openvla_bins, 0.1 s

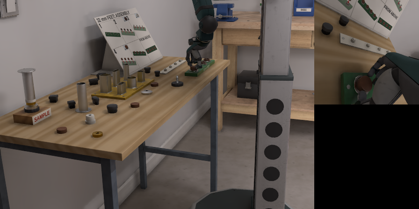R 169 -162 1977, 7 95 29, -42 -23 88, 24, tips 17 19 107, 17 74 107, 7 43 73. Base. Camera 504, -4 -95 -32

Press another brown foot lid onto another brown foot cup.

128 128 128 128 128 128 63 128 128 128 128 128 128 128 128 128 128 128 128
